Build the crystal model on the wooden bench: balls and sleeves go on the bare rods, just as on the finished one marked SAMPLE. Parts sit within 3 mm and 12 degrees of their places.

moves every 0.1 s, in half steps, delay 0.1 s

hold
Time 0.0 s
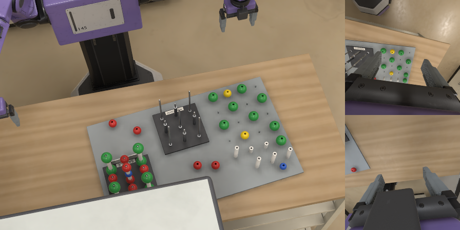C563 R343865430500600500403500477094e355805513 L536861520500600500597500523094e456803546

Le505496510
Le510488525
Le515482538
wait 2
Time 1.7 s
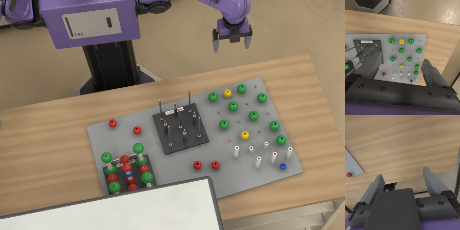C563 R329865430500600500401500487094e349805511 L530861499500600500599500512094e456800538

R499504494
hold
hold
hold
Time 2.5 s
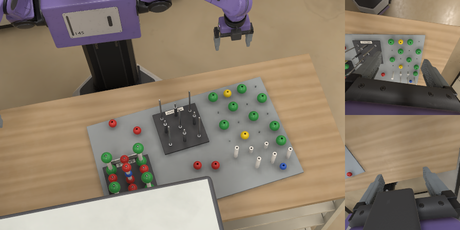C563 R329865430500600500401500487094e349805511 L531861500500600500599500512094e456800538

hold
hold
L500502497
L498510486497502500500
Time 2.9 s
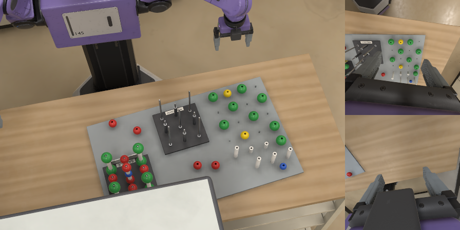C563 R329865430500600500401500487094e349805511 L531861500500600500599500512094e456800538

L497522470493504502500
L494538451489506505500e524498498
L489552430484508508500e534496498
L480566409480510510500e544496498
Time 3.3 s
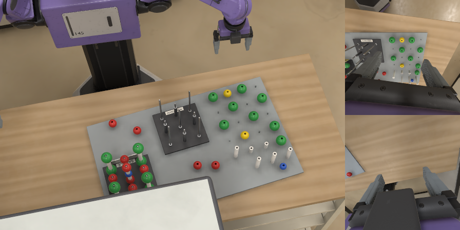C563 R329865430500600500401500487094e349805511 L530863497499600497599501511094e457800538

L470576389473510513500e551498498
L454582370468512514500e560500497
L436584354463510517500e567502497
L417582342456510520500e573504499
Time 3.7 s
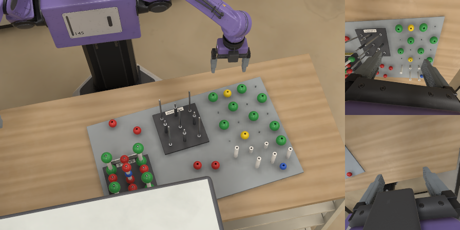C563 R329865430500600500401500487094e349805511 L526874481492599486600508505094e465800537

L396572331451508523500e580508499
L376554327445504527500e586512504
L362530327442496532500e591516505
L362502334441480536500e593520509
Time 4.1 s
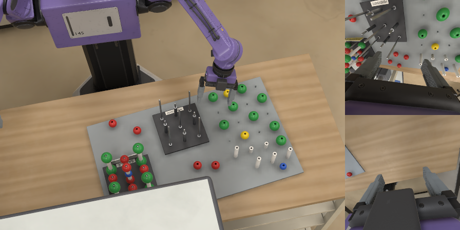C563 R329865430500600500401500487094e349805511 L512886456480591464598520497094e476801536

L379474347446460543500e593524511
L406452364454438553500e593526516
L440436382461420563500e590530516
L471426401468406574500e589534518
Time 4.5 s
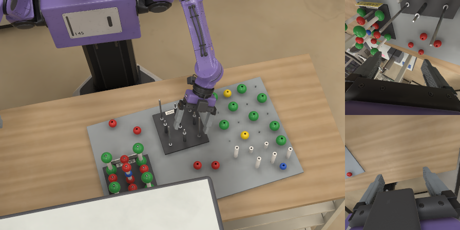C563 R329865430500600500401500487094e349805511 L492886431471572437592540504094e490804537

L495418419471400583500
L515412436474396590500
L532408456475396595500e582546523
L547410477475396601500
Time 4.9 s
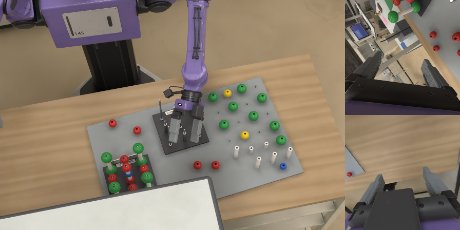C563 R329865430500600500401500487094e349805511 L489874417484551416558574534094e502809539

L560416497476398604500e578554525
L574426517479398603500e575558526
L593446536484400603500e570560527
L609472555492402598500e569566528
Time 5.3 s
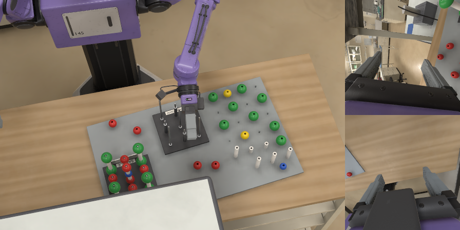C563 R329865430500600500401500487094e349805511 L497861415510539408489592538094e514817543

L616504572502406596500e566570531
L612532587511410590500e562574531
L599552598520418587500e556574531
L579562602526426583500e549572531
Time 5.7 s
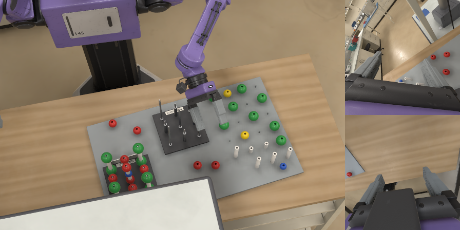C563 R329865430500600500401500487094e349805511 L514859424532549419431570515094e525828548

L556564603529436579500e540566530
L537562599528446573500e534564528
L521556593527454565500e527556525
L508548583526462556500e522550524
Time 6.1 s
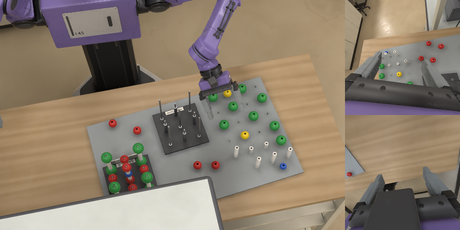C563 R329865430500600500401500487094e349805511 L524868440532573439406533491094e532839553

L502538571523470549500e517542517
L497528558520476540500e512534514
L495520544516482532500
L495514531512488521500
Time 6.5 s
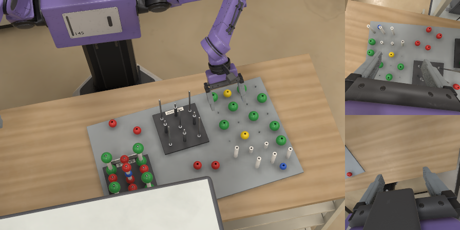C563 R329865430500600500401500487094e349805511 L526875452518587454403508476094e535847556

hold
hold
hold
hold
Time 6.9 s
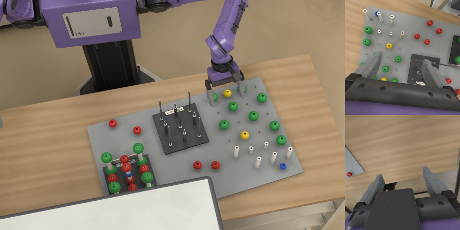C563 R329865430500600500401500487094e349805511 L525876456512591459404500471094e536849557

L497526508500500500460e506522505
L497554515500500500460e512546514
L497594515500500500460
L499618512500500500488
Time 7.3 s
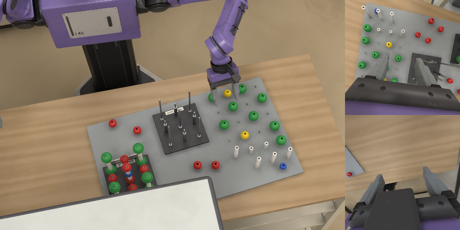C563 R329865430500600500401500487094e349805511 L525881457512591460404500471053e537851558

L500638507
L498640503
L498626503
L499604502
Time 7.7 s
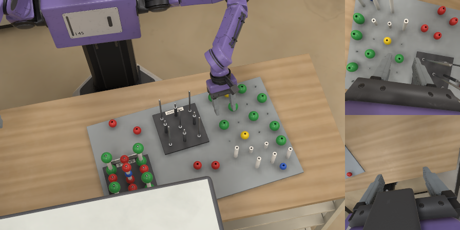C563 R329865430500600500401500487094e349805511 L525901458512591460404500471049e538860560

L499568502
L500536500
hold
hold
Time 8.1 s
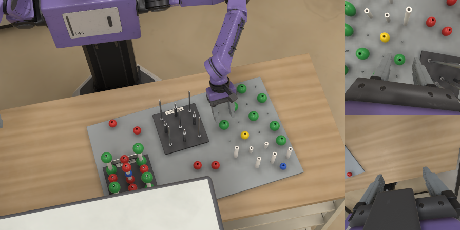C563 R329865430500600500401500487094e349805511 L525912458512591460404500471049e539864561

hold
L503534502
L506568502
L506588502
L504586501
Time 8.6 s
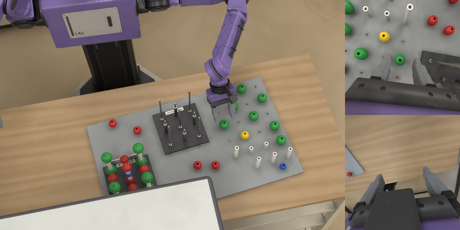C563 R329865430500600500401500487094e349805511 L525916458512591460404500471049e539865562

L502568501
L500552500
L500532500
hold
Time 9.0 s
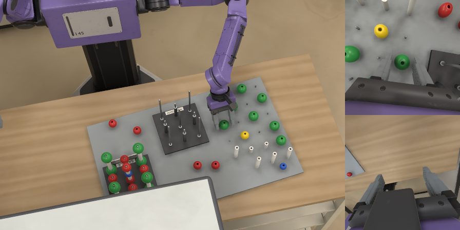C563 R329865430500600500401500487094e349805511 L525928458512591460404500471049e539865561

hold
hold
hold
L499500502500502500479
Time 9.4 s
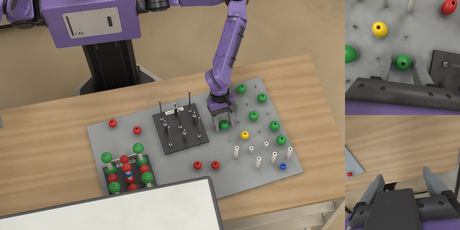C563 R329865430500600500401500487094e349805511 L526930458512591460404500471049e539865560

hold
hold
L500500500500500500500
L500484500
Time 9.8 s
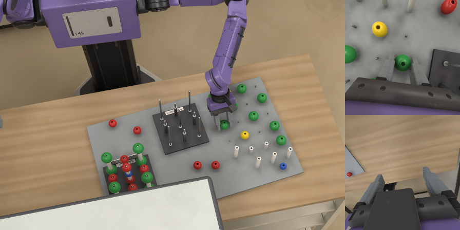C563 R329865430500600500401500487094e349805511 L525930458512591460404500472037e539865561

L500458500
L497422498
L491392496
L482370491
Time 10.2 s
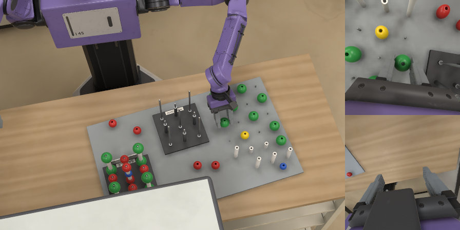C563 R329865430500600500401500487094e349805511 L525924458512591459404500471037e539866561

L471362486
L455364480
L439370472
L422384465
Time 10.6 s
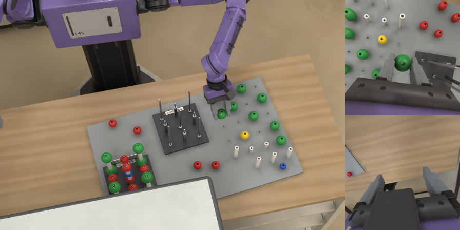C563 R329865430500600500401500487094e349805511 L521903456512591460404500471037e538860559

L406400459
L406430459
L419470465
L443498476
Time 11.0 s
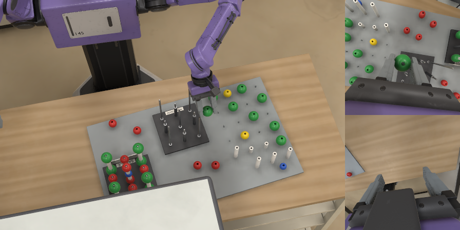C563 R329865430500600500401500487094e349805511 L507888450513591460404501471037e534845550

hold
L488506493
hold
hold
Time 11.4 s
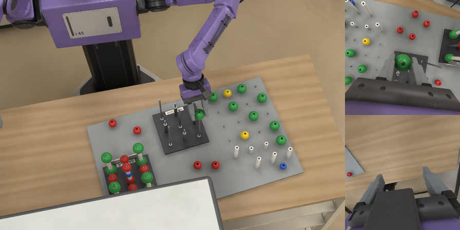C563 R329865430500600500401500487094e349805511 L502889447512591460404500471037e532842545

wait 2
L502504501
L500508503
L500516503
L500524503
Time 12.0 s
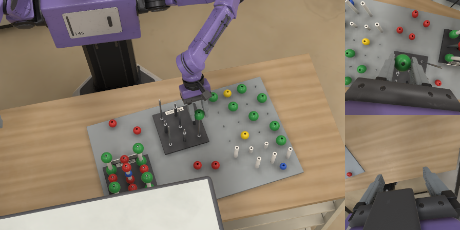C563 R329865430500600500401500487094e349805511 L502889447512591460404500471037e532842545

L500540500
L500560500
L500588500
L500612500
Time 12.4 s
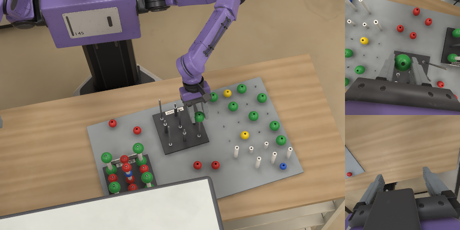C563 R329865430500600500401500487094e349805511 L502894448512591460404500471037e532844545

L499626502
L499626502
L499608502
L499582502
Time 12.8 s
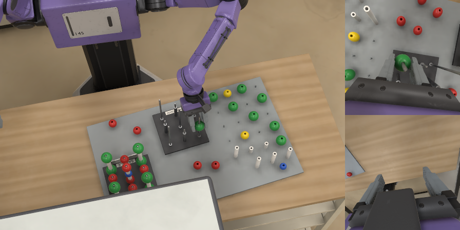C563 R329865430500600500401500487094e349805511 L502912447512591460404500471037e533848543

L499550502
hold
hold
hold
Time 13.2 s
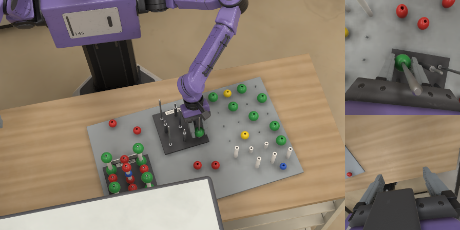C563 R329865430500600500401500487094e349805511 L502923448512591460404500471037e533851541

hold
L500500500500500500510
hold
L500494500
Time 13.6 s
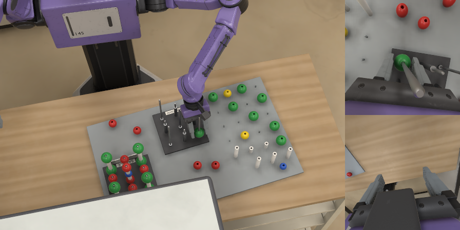C563 R329865430500600500401500487094e349805511 L502923448512591460404500471047e533851541

L500470500
L500438500
L500400500
L500372500
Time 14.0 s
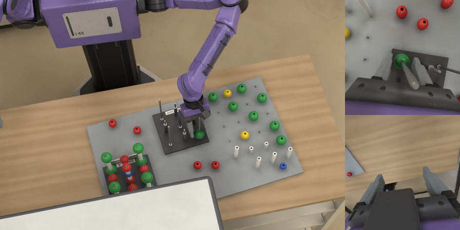C563 R329865430500600500401500487094e349805511 L502920448512591460404500471047e533850542

L504358505
L512356511
L537376534
L563400556502500501503
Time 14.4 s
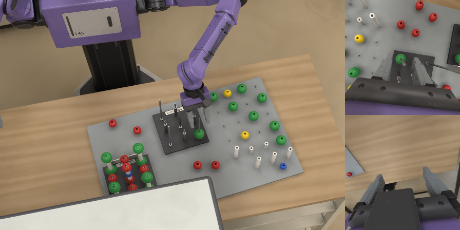C563 R329865430500600500401500487094e349805511 L503900448512590459404500471047e533846546

L588442580e532574585
L600480591e534616589
L603522596
L601552592501498498500
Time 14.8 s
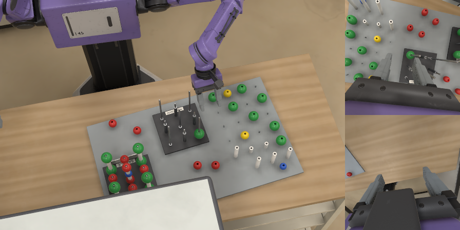C563 R329865430500600500401500487094e349805511 L514887458511591459404499472050e537853557

L592580585
L580600574
L563620559
L548630546
